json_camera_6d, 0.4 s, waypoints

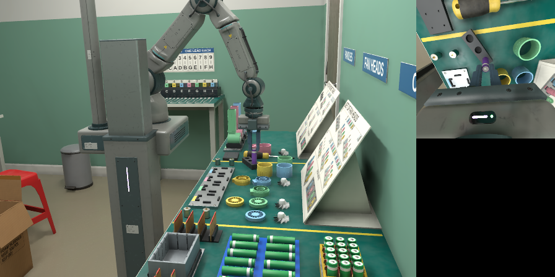R 171 33 1490, 3 97 25, 97 3 -24, 17. Base. Camera 1285, -4 -97 -24
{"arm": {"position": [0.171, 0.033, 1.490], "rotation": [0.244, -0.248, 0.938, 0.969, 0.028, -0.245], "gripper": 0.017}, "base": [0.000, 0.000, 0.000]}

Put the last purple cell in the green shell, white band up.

{"arm": {"position": [0.154, -0.108, 1.511], "rotation": [0.235, -0.248, 0.940, 0.971, 0.021, -0.238], "gripper": 0.000}, "base": [0.000, 0.000, 0.000]}
